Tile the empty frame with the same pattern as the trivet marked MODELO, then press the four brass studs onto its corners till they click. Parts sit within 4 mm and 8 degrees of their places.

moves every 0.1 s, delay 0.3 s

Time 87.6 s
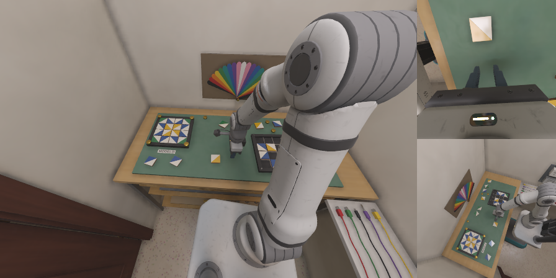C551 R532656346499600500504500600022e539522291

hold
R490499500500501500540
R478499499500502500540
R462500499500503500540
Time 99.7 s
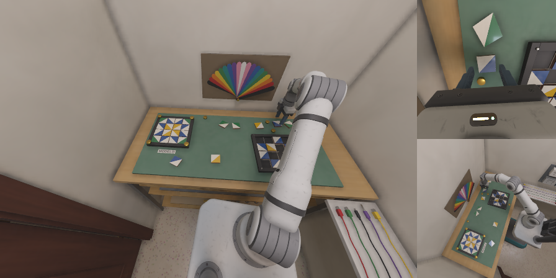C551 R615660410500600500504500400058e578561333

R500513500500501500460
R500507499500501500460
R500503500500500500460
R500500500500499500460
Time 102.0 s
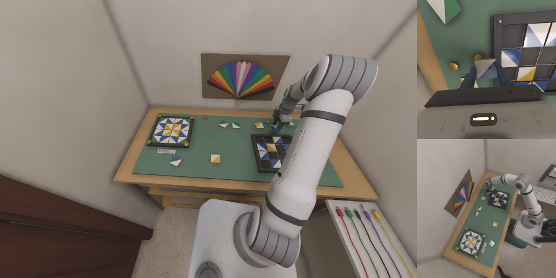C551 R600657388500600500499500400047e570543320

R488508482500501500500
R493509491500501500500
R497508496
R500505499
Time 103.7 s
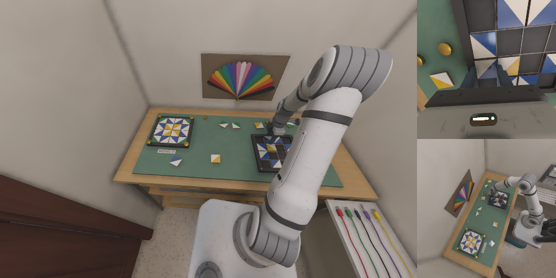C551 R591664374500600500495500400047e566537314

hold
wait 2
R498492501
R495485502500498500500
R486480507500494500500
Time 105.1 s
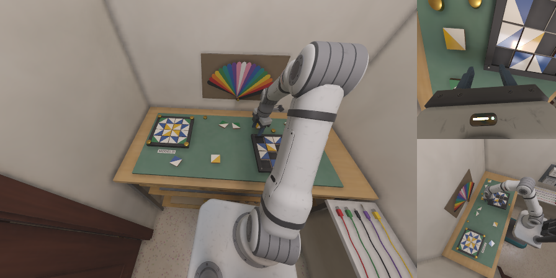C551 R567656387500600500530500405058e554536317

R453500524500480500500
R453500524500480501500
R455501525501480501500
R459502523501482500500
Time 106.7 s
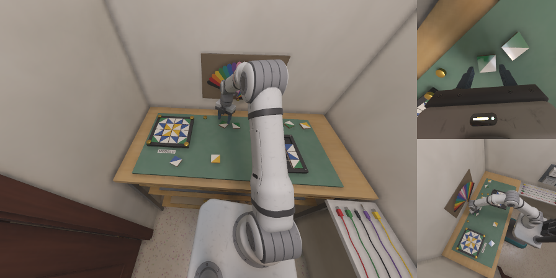C551 R527660410500600500580500440058e535550332

R501513500500500500460
R500506500500499500460
R500503500500500500460
R500501500500500500460
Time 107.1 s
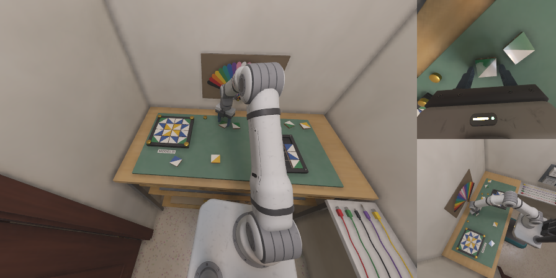C551 R527667410500600500580500440058e534552334

R500501500500500500490
R500501500500500500490
R500501500500500500490
hold
hold
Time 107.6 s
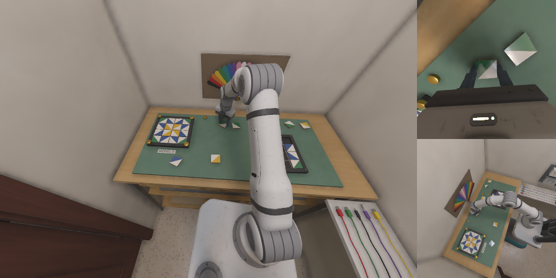C551 R527667410500600500580500440047e534553335

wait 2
R500493499
R501485498
R507478495500498500500
R515478490500495500500
R526482483500491500500
R535487477500488500500
R541493472500486500500
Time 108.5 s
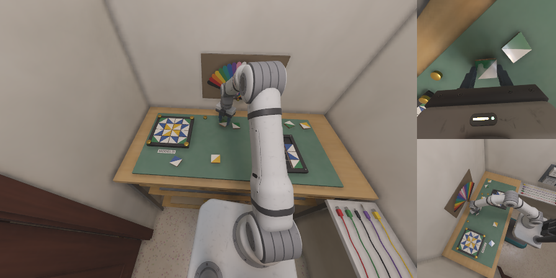C551 R528662409500600500580500441047e535550332

R544497470500486500500
R545499469500485500500
R545499469500485499500
R545500470500485499500
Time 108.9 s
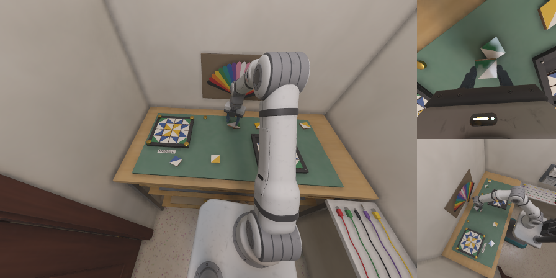C551 R541657400499600500589501454047e542542325

R544500470500485499500
R542501472500486500500
R538502474500487500500
R529506480499490500500
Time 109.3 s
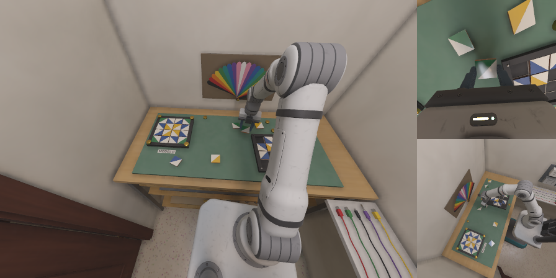C551 R562657386500600501597501476047e552535315

R520508486499493499500
R511509493500496499500
R505508496
hold
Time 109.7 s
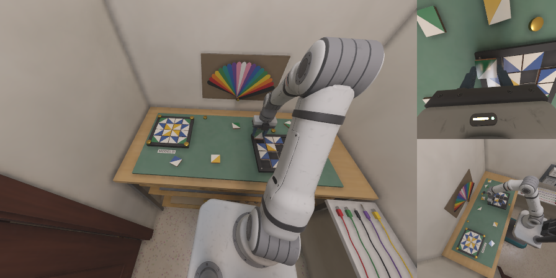C551 R575658377499600501600501492047e557533312

R500502500
hold
hold
R500501501500499500500
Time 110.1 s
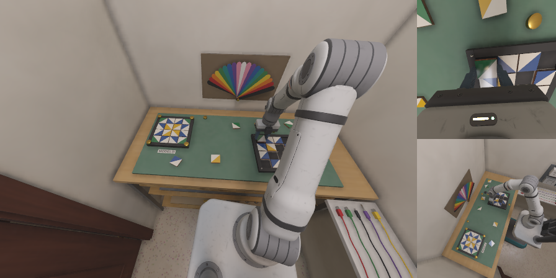C551 R578661375500600501600500495047e559534312

R501503501
R501506501
R500507500
R500505500
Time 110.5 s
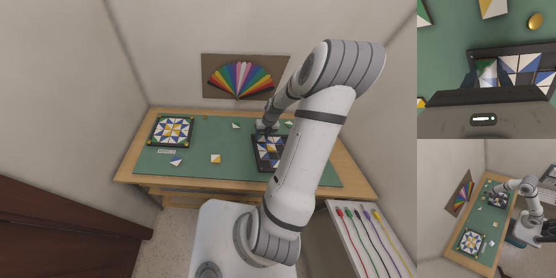C551 R578662375500600501600500496047e559534313

R500503500500500500511
hold
hold
hold
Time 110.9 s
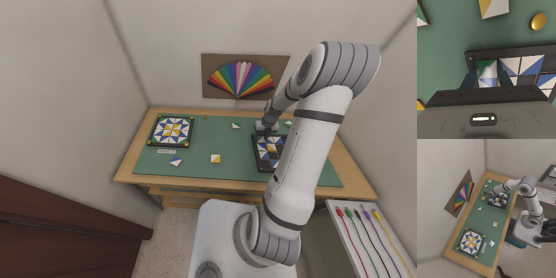C551 R578664375500600500600500496047e559536314

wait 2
R499492501
R496484503
R488480512
R478483521500499500500
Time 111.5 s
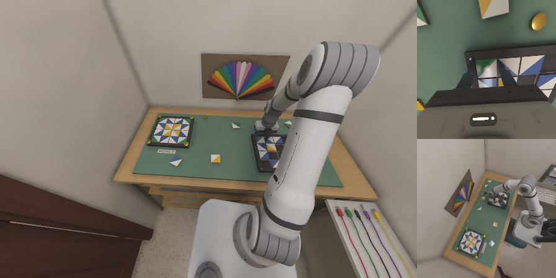C551 R578664375500600500600500496058e559535314

R469490532500498500500
R463496537500497500500
R460499540
R460500539500498500500
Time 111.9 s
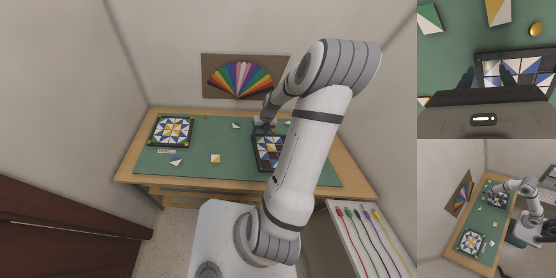C551 R573657380500600501600500496058e556534313

R463503536500498500500
R468506532500498501500
R477507524
R486507514
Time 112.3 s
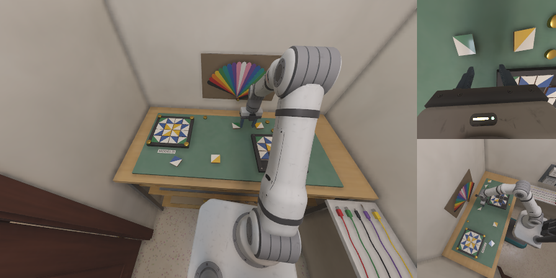C551 R556657397500600500600500500058e548542324

R493504506501499500500
hold
R500500500
hold
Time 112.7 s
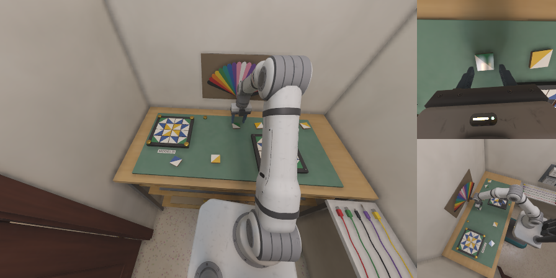C551 R548659406500600500600500502058e545546329

R501502500
R501510500
R501519500
R500519500
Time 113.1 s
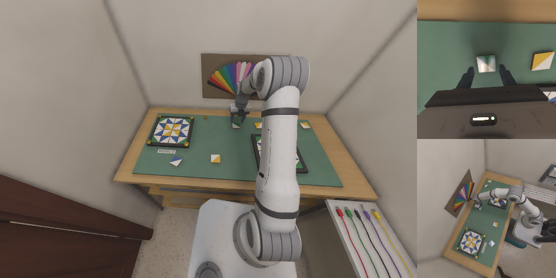C551 R547660406500600500600500502058e544547329

R500513500500501500460
R500506500500501500460
R500503500500500500460
hold
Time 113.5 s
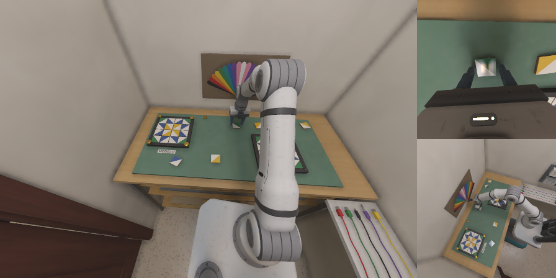C551 R547666406500600500600500502058e545550332

R500500499500500500460
R500500499500500500490
R500500500500500500490
R500500500500500500490
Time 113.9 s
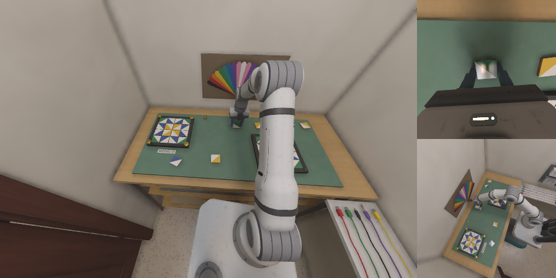C551 R547668407500600500600500502047e545550333

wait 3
R500492500
R502484499
R508478496
R517479491500501500500
R530482486
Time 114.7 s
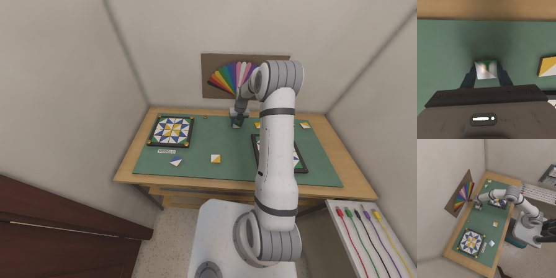C551 R547667406500600500600500502047e545550332

R540486481
R548492478500501500500
R551497477
R552500476499502500500
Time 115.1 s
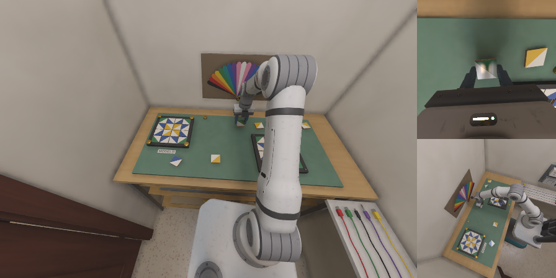C551 R554659403500600500600500501047e548544327

R552500476
R552500475500501499500
R552500476500501499500
R552499476
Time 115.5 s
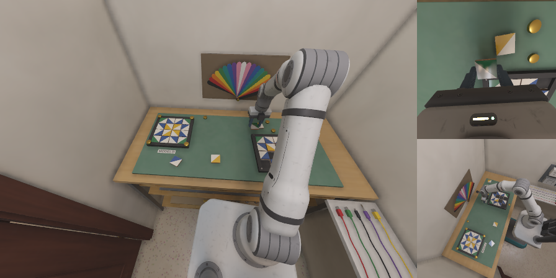C551 R577657392499600500600501499047e560540320

R552499477500502500500
R549501477
R543503479500501499500
R533506484
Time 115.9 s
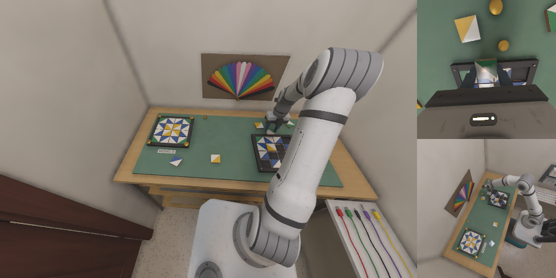C551 R598657382499600500600501498047e570539315

R524508489
R513509494500501500500
R505508498
R501505500
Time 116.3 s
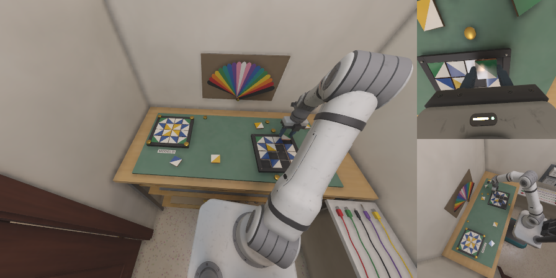C551 R614658374500600501600500496047e577540313

hold
hold
hold
R500502500
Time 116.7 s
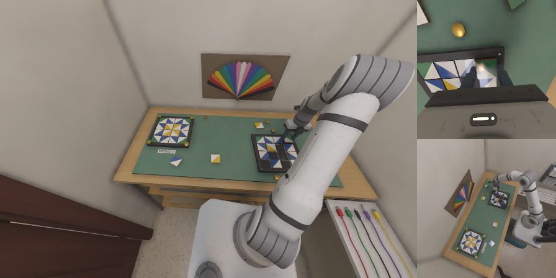C551 R617661373500600500600500495047e578541313

R500504500
R499506500500499500500
R499507500
hold
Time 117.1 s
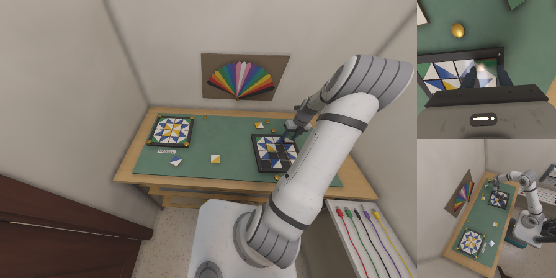C551 R617662373500600501600500495047e578541314

R500503499500500500511
hold
hold
hold
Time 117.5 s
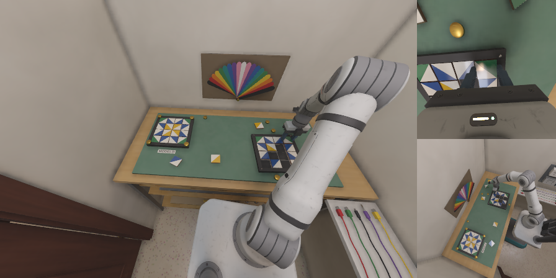C551 R617664373500600501600500496047e579542314

hold
R500500500
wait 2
R501492501
R504484503
R513480510500499500500
R523482518500497500500
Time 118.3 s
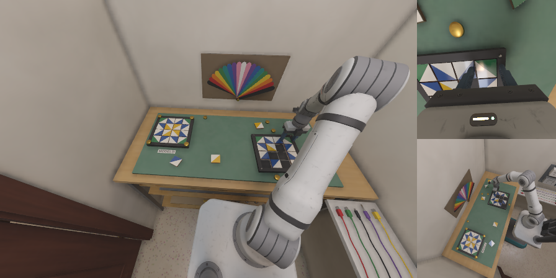C551 R617664373500600501600500496058e579542315

R534490526500496500500
R540497530500495500500
R543500532500495500500
R543500532500495500500
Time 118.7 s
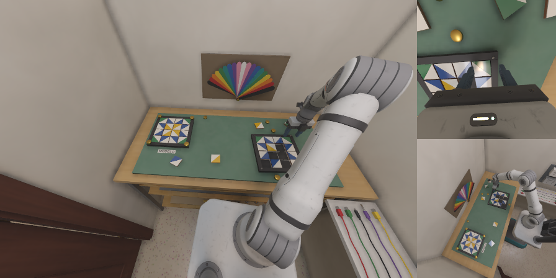C551 R622657377500600501600500498058e580542314

R543500533500495499500
R542501532500495499500
R540503530501495500500
R535505526501496500500
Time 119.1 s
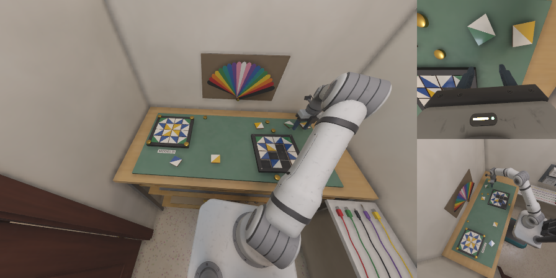C551 R639657390499600500600501505058e589555322

R525507519501497499500
R516507513
R508503506
hold
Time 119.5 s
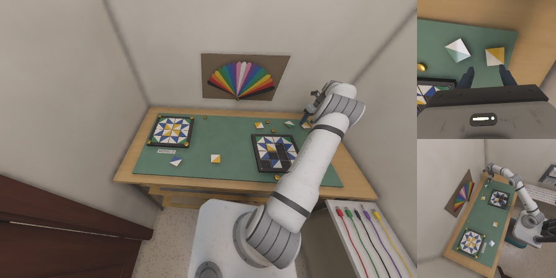C551 R656659402499600500599501513058e600581331

hold
hold
hold
R500510500
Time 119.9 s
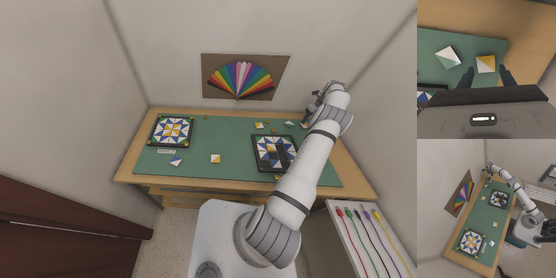C551 R659660405500600501599500513058e601585332

R499519500
R500520500
R500513500500500500460
R500507500500500500460
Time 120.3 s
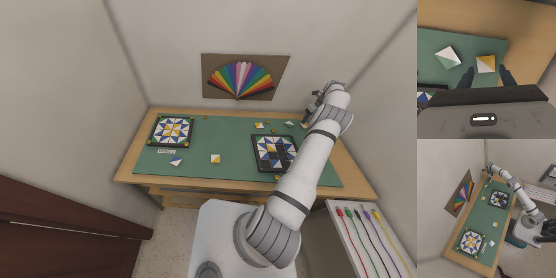C551 R659661405500600501599500513058e602585333

R500503500500500500460
R500500500500500500460
R500500500500500500460
R500500500500500500490
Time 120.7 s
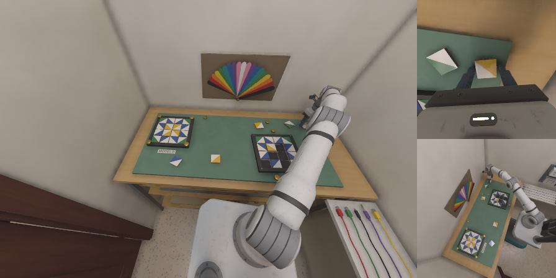C551 R659668405500600501599500513056e602588333

R500500500500500500490
R500499500500500500490
hold
hold
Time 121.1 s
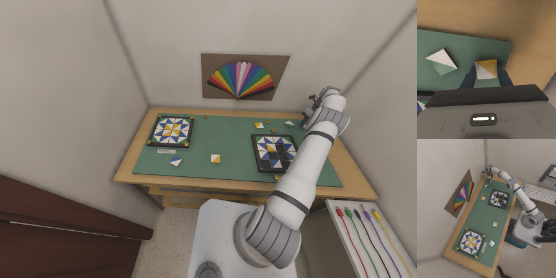C551 R659668405500600501599500513047e602588333

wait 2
R500492499
R499484498
R494478494500501500500
R487479488
R479481479500502500500
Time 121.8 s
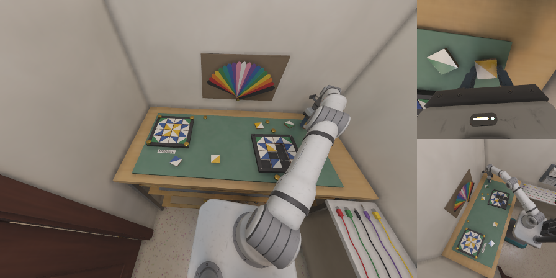C551 R659665404500600501599500513047e602586333

R472485470500502500500
R467491465500503500500
R465497463499503501500
R464500462499503501500
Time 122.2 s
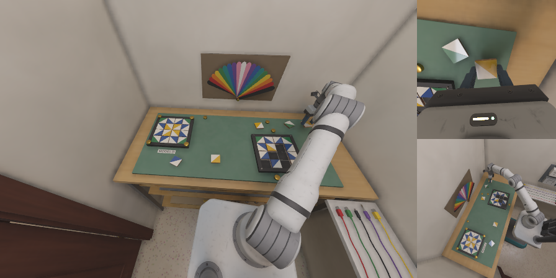C551 R651658397500600501599500511047e596568327

R463500462499503501500
R463499462500503500500
R463500463500503500500
R464500462499503500500
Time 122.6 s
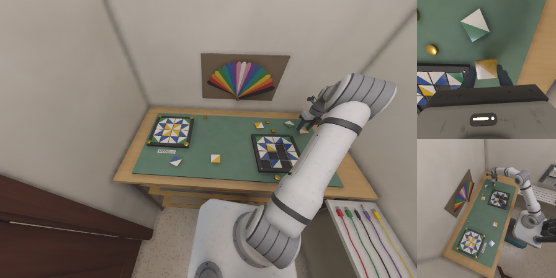C551 R637657382500600501600500506047e588550317

R464500462499503501500
R464500462500504501500
R464500463500504501500
R466501465499503500500
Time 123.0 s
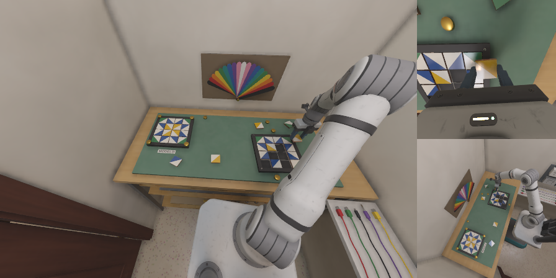C551 R623657369500600500600500503047e581540310

R470503469499502500500
R477506475500502500500
R484508483
R491509491
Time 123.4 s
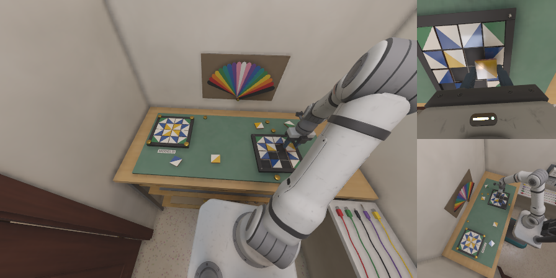C551 R608657353500600500600500497047e571530299

R496508497
R499505499
hold
hold
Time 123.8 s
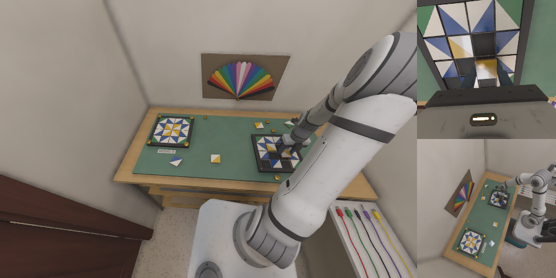C551 R603660348500600501600500496047e570529298

hold
R500502500
R500504500500501500500
R500507500
R500507499
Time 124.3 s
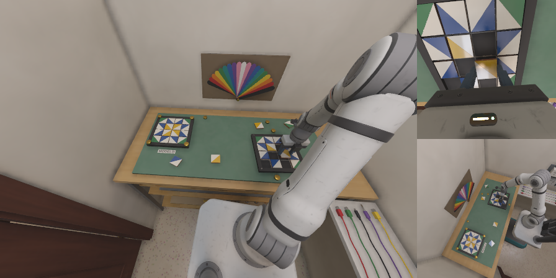C551 R603661348500600501600500496047e570529299

R500505499
R500502500500500500511
hold
hold
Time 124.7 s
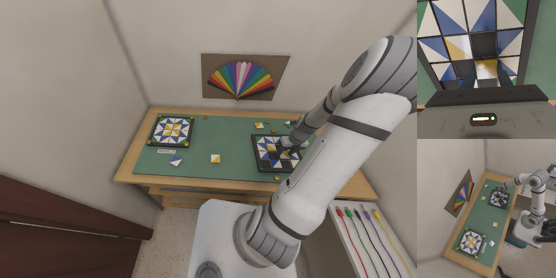C551 R603664348500600500600500495047e571530300

R500500500
hold
hold
R500492501
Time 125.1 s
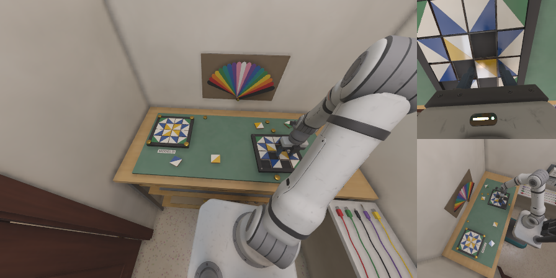C551 R603664348500600500600500495058e571530301

R499484504
R495480514500499500500
R491483526
R487489539500498500500
R485496545500497500500
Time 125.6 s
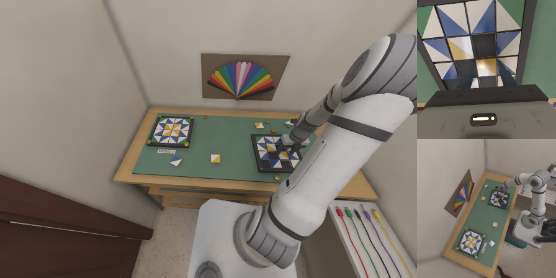C551 R603660349500600501600500495058e570529299

R484500548500497500500
R484500549500497500500
R484500549500497500500
R484500549500497501500
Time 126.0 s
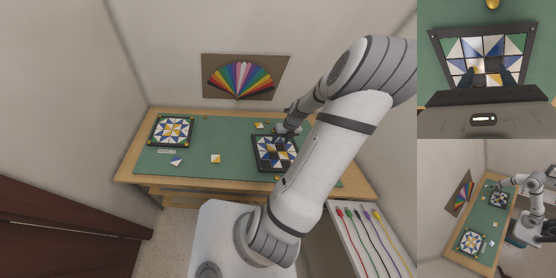C551 R597656365500600500600500499058e567531304

R484500549501497501500
R484500548501497500500
R485502543501497500500
R487506538500497500500
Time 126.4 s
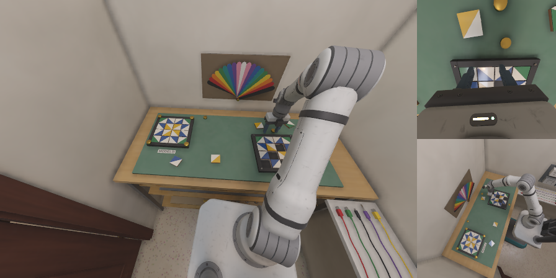C551 R591657385500600499600500503058e565538316

R491508528
R494507518
R497504508
hold
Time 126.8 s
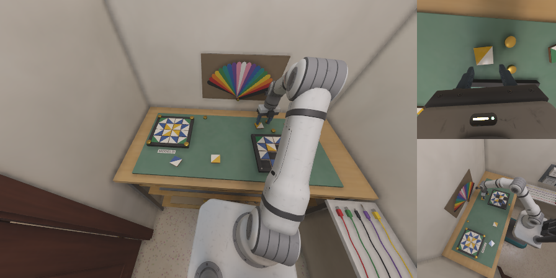C551 R585659404500600499600500507058e563548328

hold
hold
hold
R500510500500499500500
R500519500
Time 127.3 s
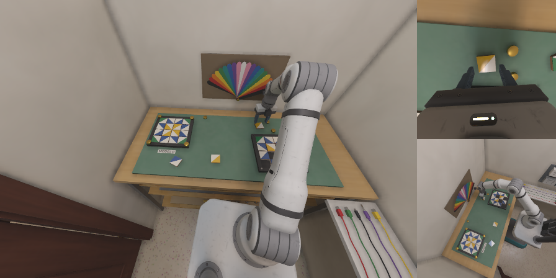C551 R584660406500600500600500507058e563550330

R500520500
R500513500501500500460
R500506499501500500460
R500503500500500500460
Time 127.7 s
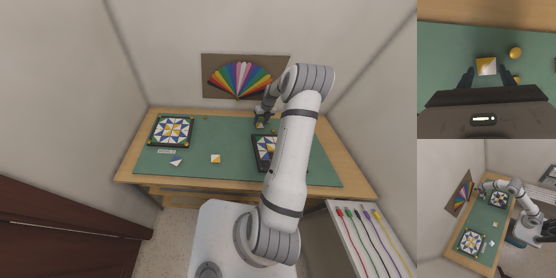C551 R584665406500600500600500508058e563552331

R500501500500500500460
R500501500500500500490
R500501500500500500490
R500501500500500500490
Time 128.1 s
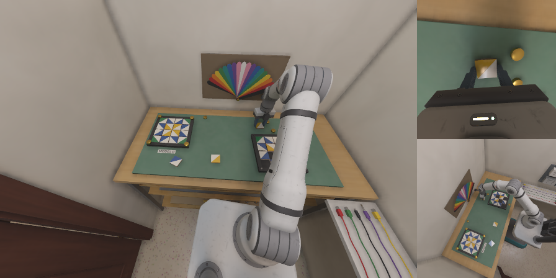C551 R584667406500600500600500508047e563553333

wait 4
R500493500
R501484498
R504478492500501500500
R507478484
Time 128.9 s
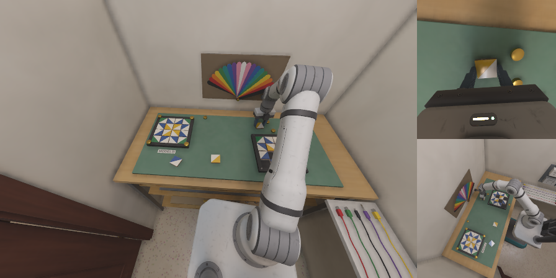C551 R584667406500600500600500508047e563553332

R512482472500502500500
R516486463500503500500
R520492455500504500500
R521498453499504500500
